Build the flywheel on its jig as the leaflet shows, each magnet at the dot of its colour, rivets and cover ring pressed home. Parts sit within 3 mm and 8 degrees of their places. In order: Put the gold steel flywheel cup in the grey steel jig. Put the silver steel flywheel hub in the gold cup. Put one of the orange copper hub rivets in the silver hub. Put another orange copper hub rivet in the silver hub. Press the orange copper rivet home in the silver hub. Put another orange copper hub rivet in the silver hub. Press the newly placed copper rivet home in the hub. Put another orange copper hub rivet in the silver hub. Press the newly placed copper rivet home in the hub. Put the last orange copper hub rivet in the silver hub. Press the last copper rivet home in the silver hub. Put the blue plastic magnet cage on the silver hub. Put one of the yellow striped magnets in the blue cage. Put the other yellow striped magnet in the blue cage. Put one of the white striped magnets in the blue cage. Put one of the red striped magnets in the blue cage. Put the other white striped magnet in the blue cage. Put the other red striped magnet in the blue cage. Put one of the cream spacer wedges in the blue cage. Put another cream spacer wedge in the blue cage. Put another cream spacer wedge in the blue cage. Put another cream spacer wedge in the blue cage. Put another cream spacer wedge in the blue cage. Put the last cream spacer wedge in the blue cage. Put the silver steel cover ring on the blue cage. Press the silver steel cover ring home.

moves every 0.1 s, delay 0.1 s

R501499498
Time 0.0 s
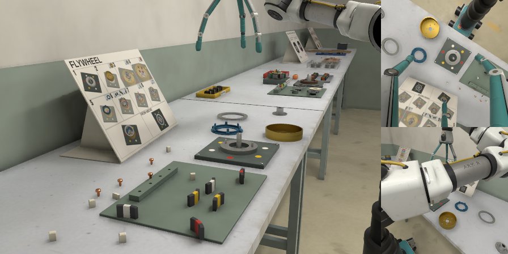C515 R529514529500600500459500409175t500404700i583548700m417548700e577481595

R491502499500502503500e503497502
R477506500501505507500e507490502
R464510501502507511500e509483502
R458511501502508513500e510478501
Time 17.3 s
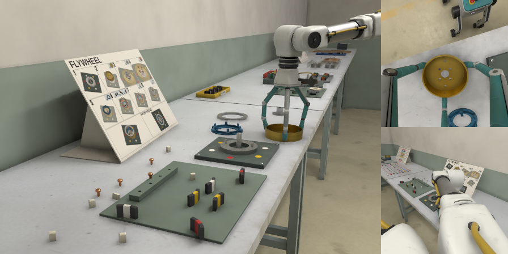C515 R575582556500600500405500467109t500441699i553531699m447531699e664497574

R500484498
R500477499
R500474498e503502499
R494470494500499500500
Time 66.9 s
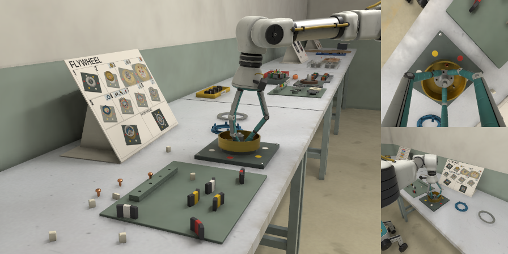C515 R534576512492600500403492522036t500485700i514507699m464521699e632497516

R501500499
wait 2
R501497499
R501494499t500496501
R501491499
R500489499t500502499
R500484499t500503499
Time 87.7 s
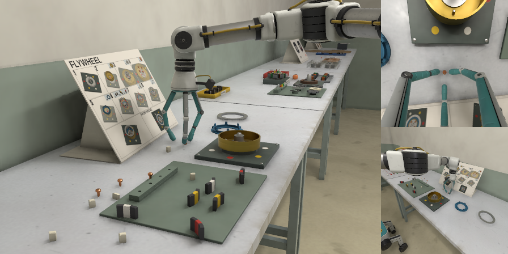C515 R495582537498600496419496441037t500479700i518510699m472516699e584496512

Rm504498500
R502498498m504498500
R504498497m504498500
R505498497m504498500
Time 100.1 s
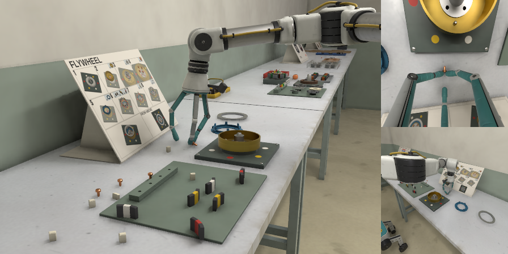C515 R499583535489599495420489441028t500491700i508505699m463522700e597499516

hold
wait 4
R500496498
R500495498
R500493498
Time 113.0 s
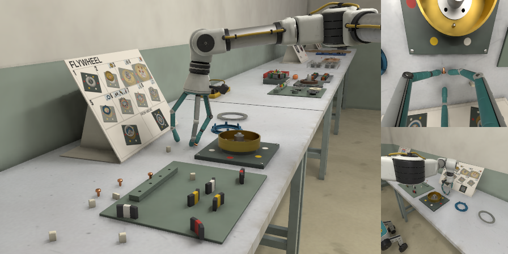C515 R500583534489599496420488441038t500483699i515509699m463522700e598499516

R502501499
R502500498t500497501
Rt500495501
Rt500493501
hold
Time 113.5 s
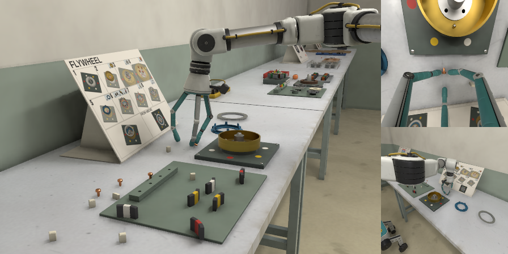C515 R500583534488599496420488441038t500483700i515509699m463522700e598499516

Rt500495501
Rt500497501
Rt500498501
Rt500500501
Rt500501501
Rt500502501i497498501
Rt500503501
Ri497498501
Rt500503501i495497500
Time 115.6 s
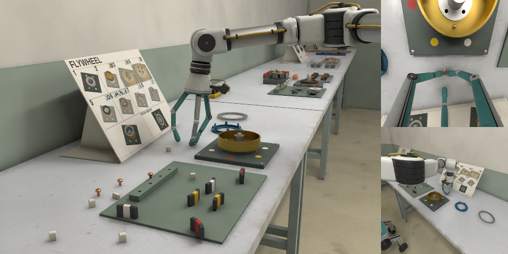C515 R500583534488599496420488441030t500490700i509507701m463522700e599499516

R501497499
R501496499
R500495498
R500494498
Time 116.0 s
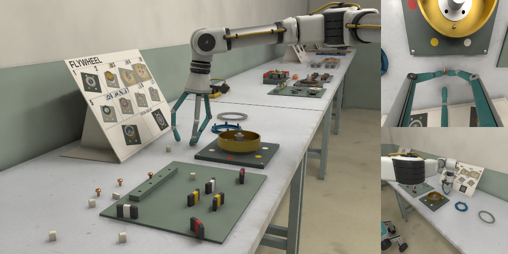C515 R500583534488599495420488441030t500490700i510506701m463522700e599499516

R500493498
hold
hold
R501498499
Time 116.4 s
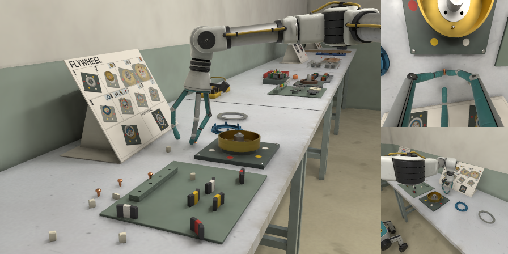C515 R500581534488599495420488441030t500490700i511506701m463522700e599499516

hold
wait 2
R497500500e493498499
R493501502
R489501504
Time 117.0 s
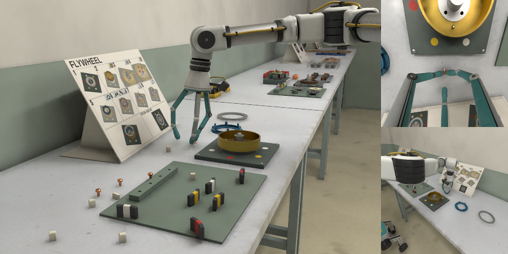C515 R500582534488599495420488441030t500490700i511506701m463522700e599498516

R489501504
R492502502
R497502500
R499501499
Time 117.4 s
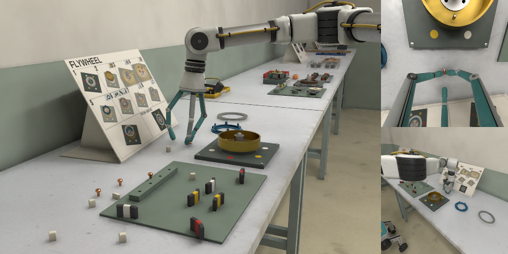C515 R497583536489599495420488441030t500490700i511506701m464522700e594498515

hold
hold
Rt500497499i503502500
Ri503502499
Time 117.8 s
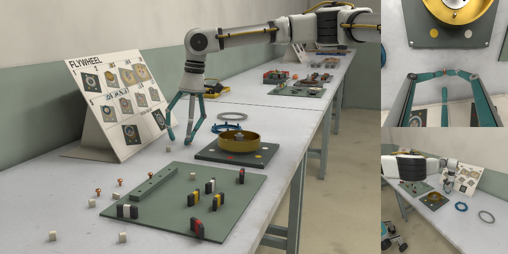C515 R496583536488599495420488441030t500490700i511506701m464522700e594498515

hold
Rt500496500i503502500
Rt500495501i502501500
hold
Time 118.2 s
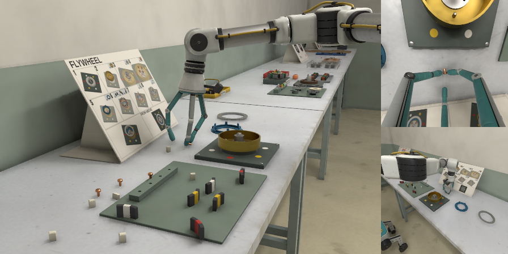C515 R496583536488599495420488441037t500485699i514508701m464522700e594499515

Rt500498500i500500499
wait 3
R501494499
R501490499
R501486499
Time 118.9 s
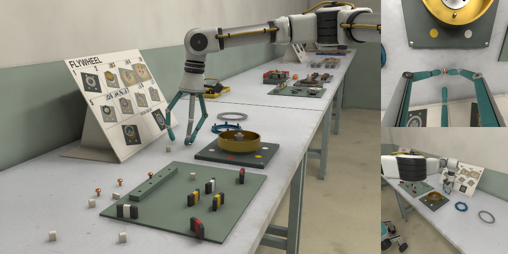C515 R496582536488599495420488441039t500482699i515508700m464522700e594498515

R501486498500502500500
R501490498501508500500
R501494497501515500500
R501497497501521500500
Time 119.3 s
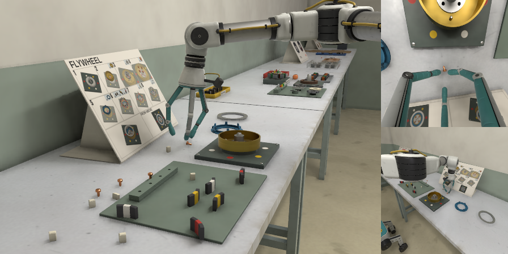C515 R496579536488599496419488443039t500482699i515508700m463522700e595497515

R501497498500523500500
R501498498500524500500e500498500
R501498498500524500500
R501498497501524500500
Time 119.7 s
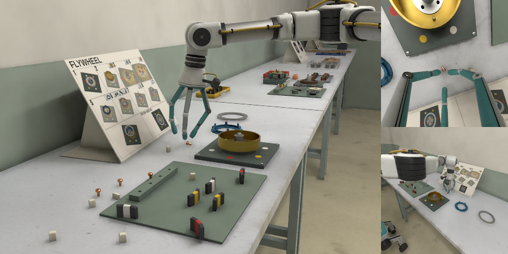C515 R496579536488599500406488469039t500482699i515508700m463522700e596497515

R501498497501524500500
R501499498501523500500
R501499498501523500500
R501498498500523500500
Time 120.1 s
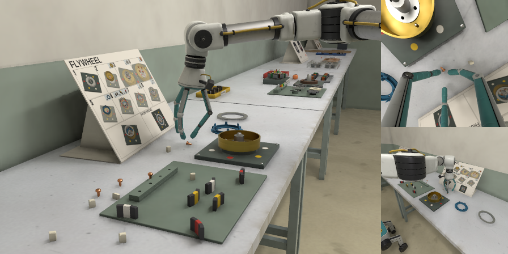C515 R497578536488599504401488496039t500482699i515508700m464522700e596496516

R501498497500524500500
R501498497500524500500e496498499
R501498497501524500500
R500498497501523500500
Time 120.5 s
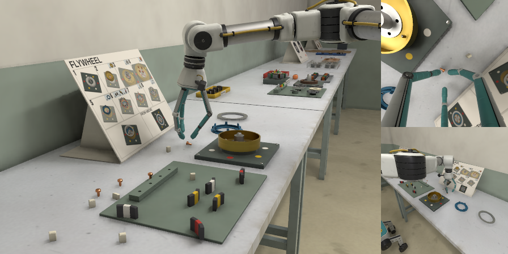C515 R497578536490599507403489523039t500482699i515508700m464522700e596496515

R500498498501523500500
R500498498501523500500
R500498498501524500500
R500498498500524500500
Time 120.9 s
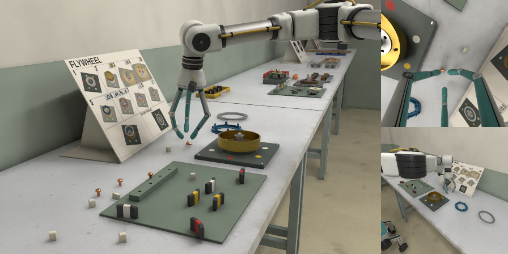C515 R497578536493599511413488549039t500482699i515508700m463522700e594496515

R500498498500524500500
R501499498500523500500e491498497
R501499498501523499500
R501498498501523500500
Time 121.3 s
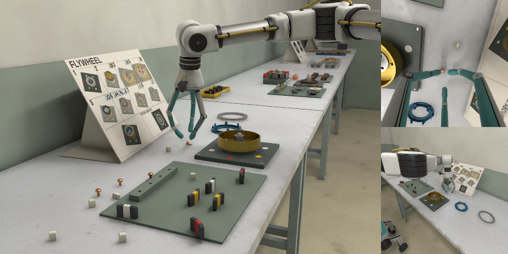C515 R497578536496599512428488568039t500482699i515508700m464522700e592496514

R500499498501524500500
R500499498500524500500
R500498498500524500500
R500497498500523500500
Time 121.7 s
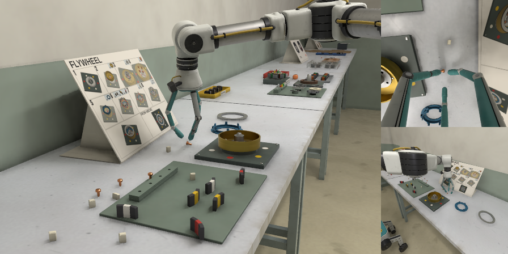C515 R497578536500599514449488585039t500482699i515508700m463522700e589495514

R500498498500523499500
R501498498500523499500e488499496
R501499498500524499500
R501499499501524500500
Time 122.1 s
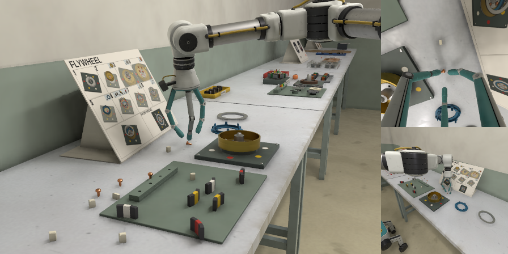C515 R497578535504599513474489596039t500482699i515508700m464522700e586495513

R500499498500524500500
R500499499500523500500
R500499498500523500500
R501499499500523499500
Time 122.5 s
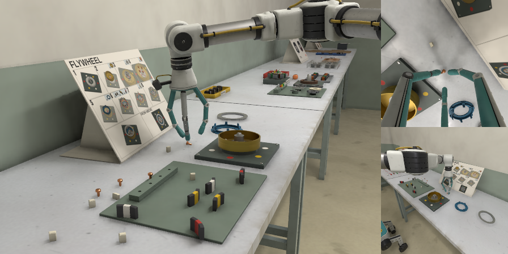C515 R498578535508599511502489599039t500482699i515508700m463522700e583495512

R501499499500524499500e489499496
R501499499500524499500
R500498499500524500500
R500498498500523500500
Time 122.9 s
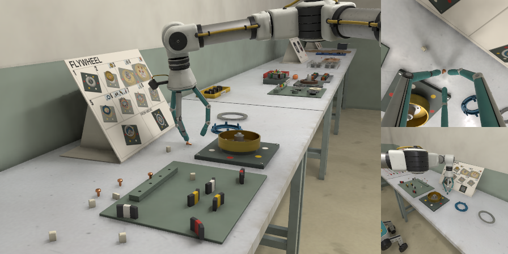C515 R498579535512599508533489594039t500482699i515508700m463522700e580495510

R501498499500523500500
R501499499500523499500
R501499499500522499500
R501502498500516500500
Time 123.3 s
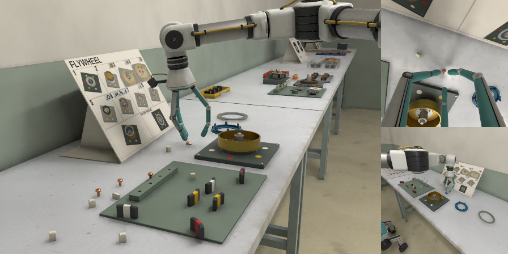C515 R498579535513599505554489583039t500482699i515508700m463522700e578495510

R501505499
hold
hold
hold
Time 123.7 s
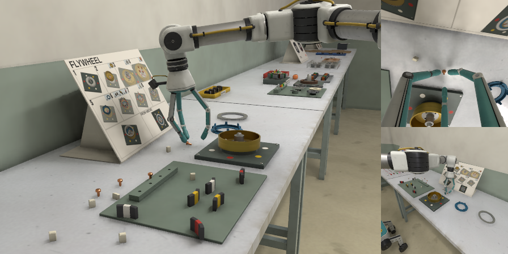C515 R498580535514599502565489575039t500482699i515508700m464522700e577496509

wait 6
R501501498
R501503498
R501505498
R501504498
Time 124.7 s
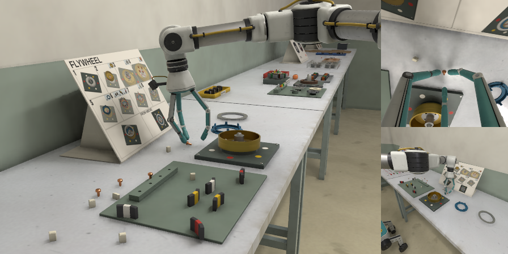C515 R498581535514599503565489575039t500482699i515508700m464522700e577497509

R501503498
hold
R501499499
hold
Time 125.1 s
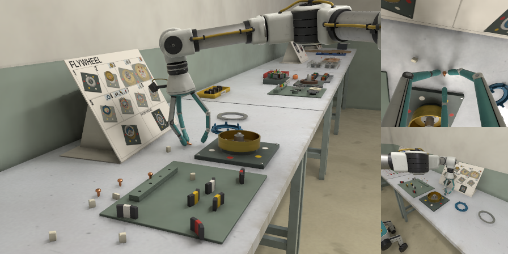C515 R498583535514599503565489575039t500482699i515508700m463522700e577498509

hold
hold
R501500498
R501501498
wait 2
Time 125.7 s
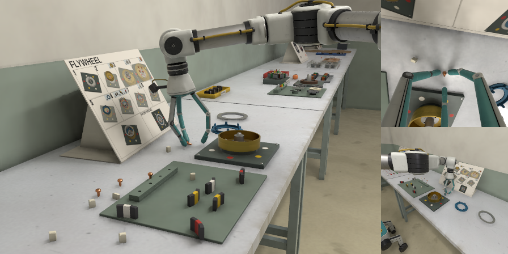C515 R498583535514599503565489575039t500482699i515508700m464522700e577498510

hold
hold
Rt500500501
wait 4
R502499499t500499500
Rt500499499
Rt500498499
hold
hold
Rt500500501
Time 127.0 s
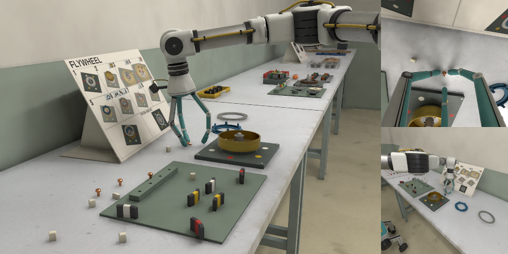C515 R499583535514599503565489575039t500481699i515508700m464522700e578498510

Rt500502501
hold
Rt500503501
Ri496498500
Rt500503501
Rt500503501i496498500
Rt500504501i496498500
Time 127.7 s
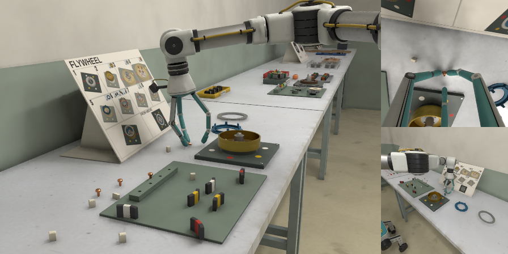C515 R499583535514599503565489575034t500485701i511507700m463522700e578498510

Rt500505500
Rt500508497i495497499
Rt500507498i495495499
Rt500507498i495493498
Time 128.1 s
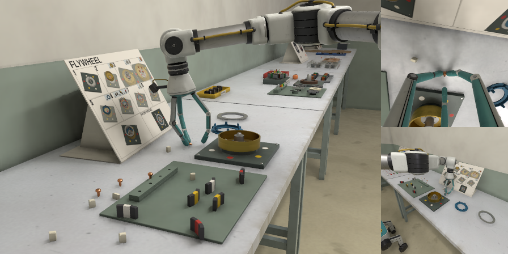C515 R499583535514599503565489575031t500490700i509508701m464522700e578498510

Rt500507498i496491498
R501499498t500506498
Rt500505498i496491497
Rt500504498
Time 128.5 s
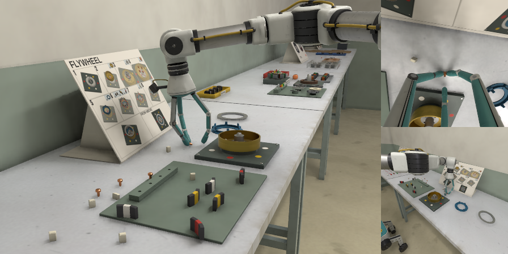C515 R499583535514599503565489575030t500491700i510507701m464522700e578498510

Rt500503498
hold
hold
R500497498
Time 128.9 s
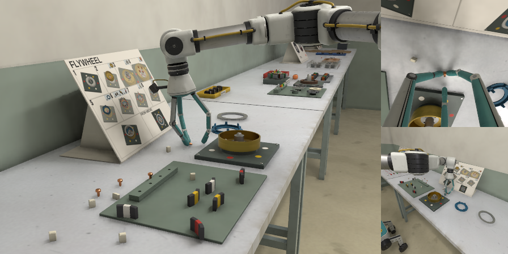C515 R499583535514599503565489575031t500489700i510506701m463522700e578498510

R500495498
R500493499e496496498
R501492499
R501492499
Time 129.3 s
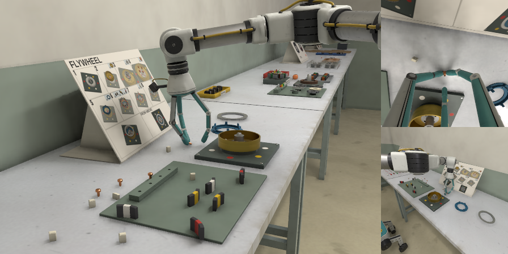C515 R499582535514599503565489575031t500489700i511505701m464522700e578497510

R501492498
hold
hold
hold
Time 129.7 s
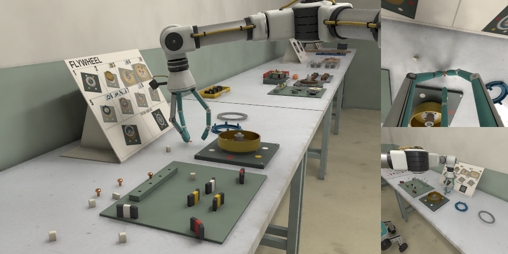C515 R499580535514599503565489575031t500489700i511505701m464522700e578496510

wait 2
R508498505500503500500
R515497511500506500500
R521497516500508500500
R522497517500509500500
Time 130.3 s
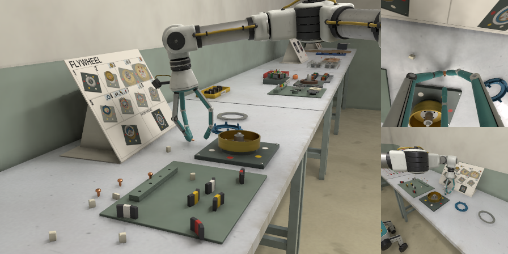C515 R501580536514599502567489573031t500489700i511505701m464522700e579496510

R521497516500509500500
R521498515500508500500
R519499510
R517500504501503500500
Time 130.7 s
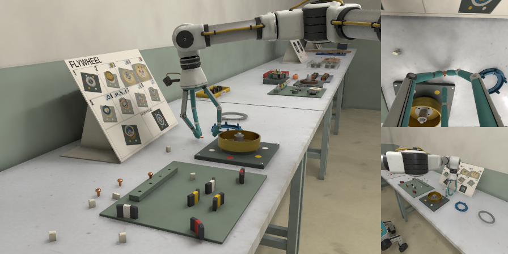C515 R508580542514599500574489566031t500489700i511505701m464522700e585496512

R514500500
R513500498
R512500498
R512500498
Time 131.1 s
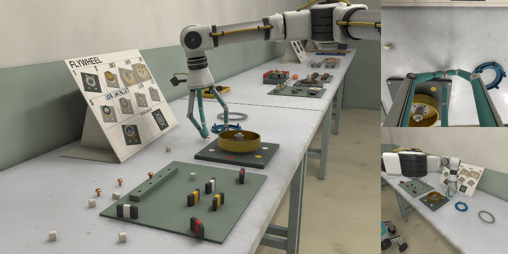C515 R513580544514599501576489564031t500489700i511505701m464522700e590496514

R509500498
hold
hold
hold
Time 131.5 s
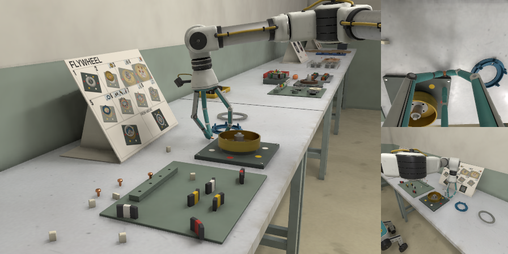C515 R516581543514599501576489564031t500489700i511505701m464522700e593497515

hold
R502498498
R503498497
R505498497
R505498497
R505498497
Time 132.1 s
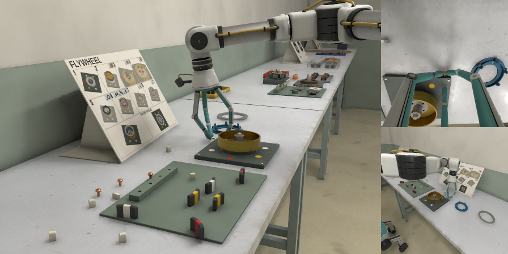C515 R517581543514599501576489564031t500489700i511505701m464522700e594497515

R504497497e499497500
hold
R503497497
hold
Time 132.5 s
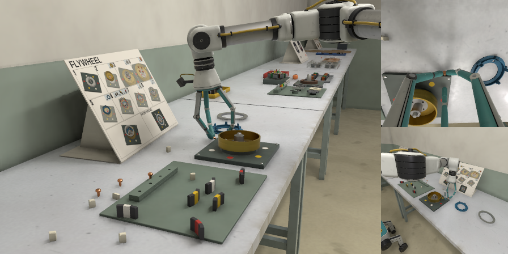C515 R518580543514599501576489564031t500489700i511505701m464522700e595496515

R502498498
hold
hold
hold
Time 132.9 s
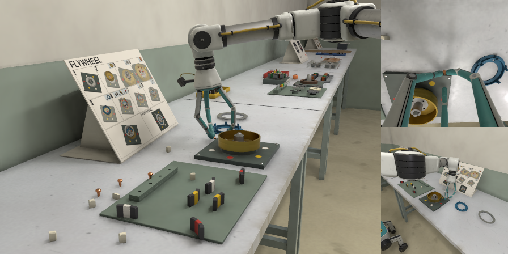C515 R518580542514599501576489564031t500489700i512504701m464522700e596495515

hold
hold
hold
R502498498
R503498498
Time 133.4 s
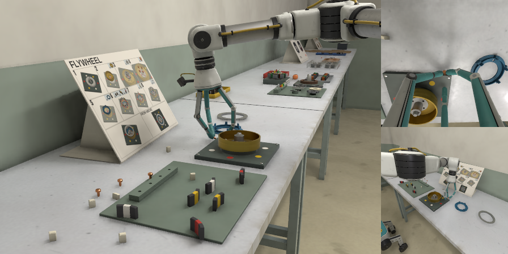C515 R518580542514599501576489564031t500489700i512504701m464522700e596495515

R503497498
hold
R501498498
Rt500499501i500504501
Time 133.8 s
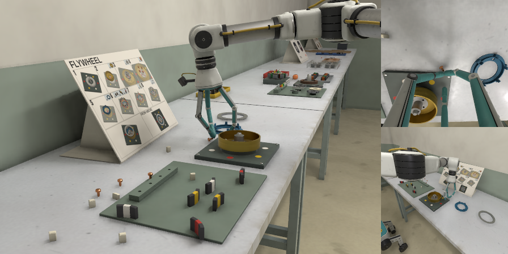C515 R519580542514599501576489564026t500492699i507500699m464522700e597495515

hold
hold
hold
hold
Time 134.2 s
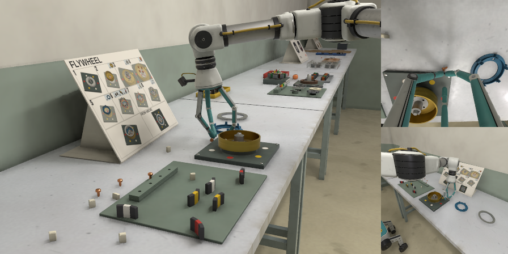C515 R519580542514599501576489564027t500491700i507504700m464522700e597495515

hold
hold
R500496498
R498494497500500499500
R495494496501500496500
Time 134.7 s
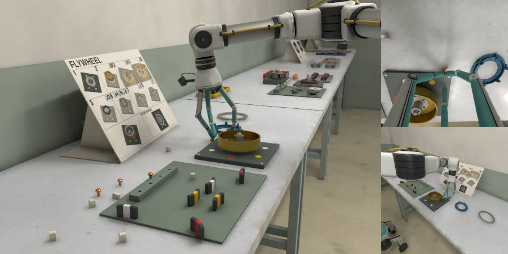C515 R519580542514599501576489564027t500491700i507504700m464522700e597495515

R493495495501500493500
R491497494502500491500
R491498494502500491500
R494498495502499493500
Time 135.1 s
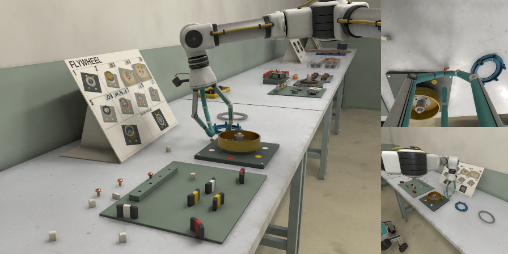C515 R517579541520598502575483564027t500491700i507504700m464522700e590495514

hold
R500498498
hold
hold
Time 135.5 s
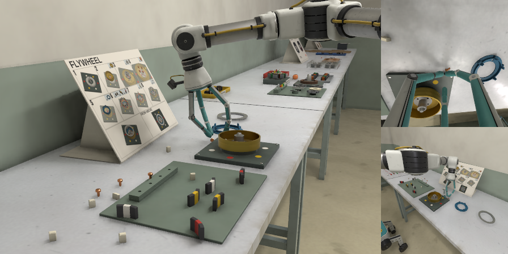C515 R516578540526596503573478564027t500491700i507504700m464522700e585495512

Ri503502499
hold
Ri503502499
Ri504502500
Ri504503500
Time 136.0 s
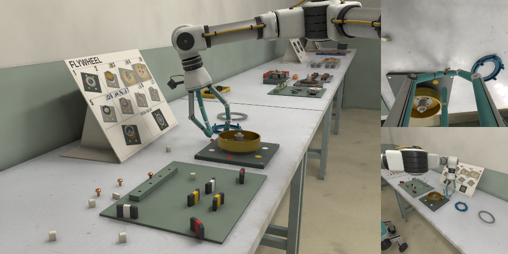C515 R516578540526596503573478564030t500491700i510506699m464522700e585495512

Ri505503501
Ri505503501
Ri505503501
Ri504502500
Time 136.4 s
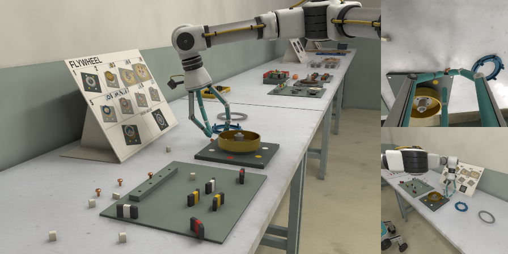C515 R516578540526596503573478564034t500491700i516509699m464522700e585495512

Ri504502500
Ri504502500
Ri505503500
Ri505503500
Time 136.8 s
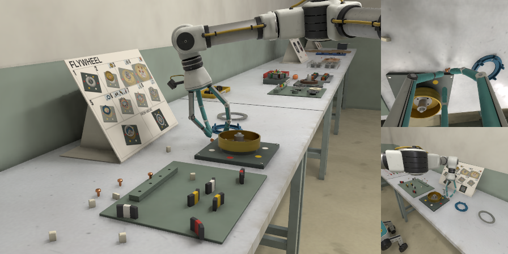C515 R516578540526596503573478564037t500491700i520512700m464522700e585495512

Ri505503500
R501500498i505503500
R501502498i505503500
R501505498i505503500
